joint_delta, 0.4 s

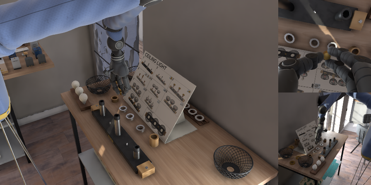R joints 109 25 -125 118 -58 -1 80, 663 -86 152, 7 1 -100, -13 99 1, 4, tips 0 -13 176, 15 16 178, -15 11 178. Torso joints 828. Base. Camera 178 -1085 877, 42 72 -55, 86 -51 -2

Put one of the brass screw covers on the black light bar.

R554602435557533505107496t500508496i500493498m500495497 B500500500
